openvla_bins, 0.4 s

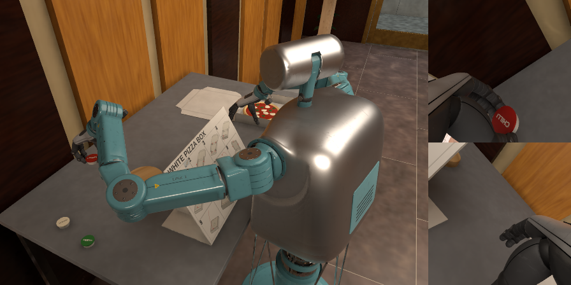R 131 -98 1406, 1 81 59, -96 -16 24, 96, tips 15 -12 123, 22 106 124, 4 106 126. L -398 54 1054, 1 81 59, 98 12 -17, 32, tips 15 -24 124, 22 -72 125, 4 -71 124. Base. Camera 885, -2 -81 -59

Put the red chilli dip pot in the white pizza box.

128 128 128 128 128 128 255 128 128 128 128 128 128 128 128 128 164 82 89 128 128 128 47 128 128 128 128 128 128 128 128 128 128 128 128
